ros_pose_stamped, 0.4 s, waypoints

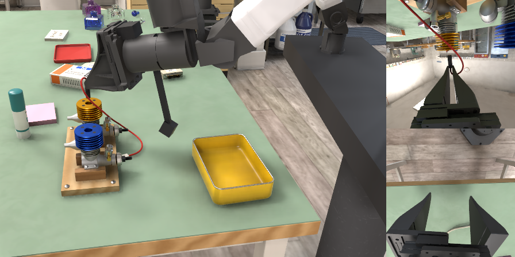R 397 -295 59, 0 4 -100, -6 100 4, 75. L 647 166 130, 92 -32 -24, 32 95 -2, 7. Camera 505 824 435, -5 -86 -51, -100 3 4
right_pose: {position: {x: 0.3975, y: -0.2951, z: 0.0591}, orientation: {x: -0.029, y: 0.999, z: 0.022, w: 0.003}}
right_gripper: {position: 0.0750}
left_pose: {position: {x: 0.6468, y: 0.1662, z: 0.1301}, orientation: {x: 0.124, y: 0.779, z: -0.107, w: 0.605}}
left_gripper: {position: 0.0065}

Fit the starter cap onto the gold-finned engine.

right_pose: {position: {x: 0.3975, y: -0.2950, z: 0.0590}, orientation: {x: -0.030, y: 0.999, z: 0.022, w: 0.003}}
left_pose: {position: {x: 0.6466, y: 0.1663, z: 0.1231}, orientation: {x: 0.124, y: 0.783, z: -0.107, w: 0.600}}
left_gripper: {position: 0.0000}
